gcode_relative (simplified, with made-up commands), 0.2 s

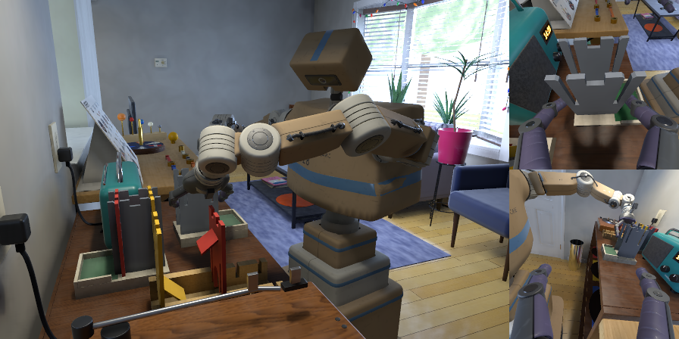R 315 -177 125, 22 95 -22, 97 -19 16, 126, tips 0 -74 146, 0 74 147. L 547 102 101, -12 -76 -64, -99 16 0, 88, tips 0 55 146, 0 -49 147. Base. Camera 826 830 372, -49 -83 -25, -86 51 0

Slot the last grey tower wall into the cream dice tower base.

T1 G91 G1 X0.4 Y-0.2 Z-0.2
T2 G91 G1 X1.4 Y7.8 Z7.0 A0.0 B0.1 C0.5 S103.1
T2 M100 (thumb) 0.0 8.5 -0.1
T2 M100 (index) 0.0 -10.8 0.3
